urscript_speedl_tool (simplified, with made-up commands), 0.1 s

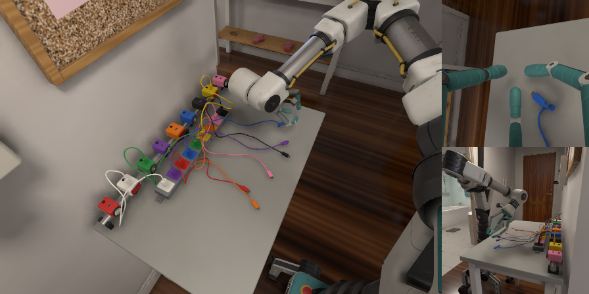R 234 603 622, 63 69 36, -60 72 -33, 26, tips 0 -19 200, 17 10 199, -16 10 200. Base. Camera 681, -3 79 62, 100 4 0

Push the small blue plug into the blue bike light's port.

speedl(in_tool([0.000, 0.000, 0.000, 0.00, 0.00, 0.00]), a=5)
rq_move(217)
set_thumb([0.000, 0.000, 0.000])
set_index([0.000, 0.000, 0.000])
set_middle([0.000, 0.000, 0.000])
set_base([0.000, 0.000, 0.00])
